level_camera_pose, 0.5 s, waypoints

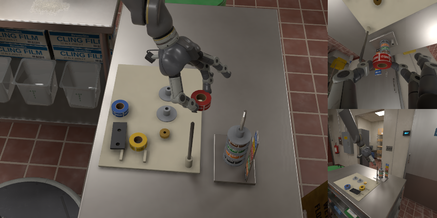R 104 894 761, 48 84 -26, 54 -5 84, 47, tips 0 -37 176, 30 94 176, 0 33 178, -30 95 176. Base. Camera 1137, 1 78 62, 100 -1 0
R526723440548584474554495584047t500500500i500500500m500500500r500500500 B500500500

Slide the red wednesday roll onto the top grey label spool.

R547713430547584474554496584032t500510498m500486497
